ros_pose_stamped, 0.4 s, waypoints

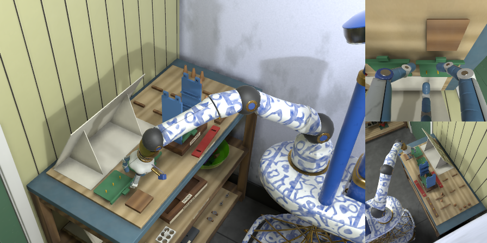R 554 456 90, 39 0 -92, 46 86 19, 49, tips 0 -33 147, 28 16 147, -28 17 147. Base. Camera -161 1245 1290, 40 -63 -67, -84 -54 0
pose: {position: {x: 0.5543, y: 0.4555, z: 0.0897}, orientation: {x: 0.256, y: 0.946, z: 0.051, w: 0.191}}
gripper: {position: 0.0494}
thumb: {thumb_x: 0.0000, thumb_y: -0.0330, thumb_z: 0.1467}
index: {index_x: 0.0282, index_y: 0.0161, index_z: 0.1466}
middle: {middle_x: -0.0283, middle_y: 0.0166, middle_z: 0.1467}
base: {forward: 0.0000, left: 0.0000, turn_left: 0.000}

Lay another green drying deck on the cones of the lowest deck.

pose: {position: {x: 0.5763, y: 0.4967, z: 0.0818}, orientation: {x: 0.251, y: 0.941, z: 0.059, w: 0.220}}
gripper: {position: 0.0491}
index: {index_x: 0.0282, index_y: 0.0161, index_z: 0.1465}
middle: {middle_x: -0.0283, middle_y: 0.0167, middle_z: 0.1466}
base: {forward: 0.0000, left: -0.0001, turn_left: 0.000}
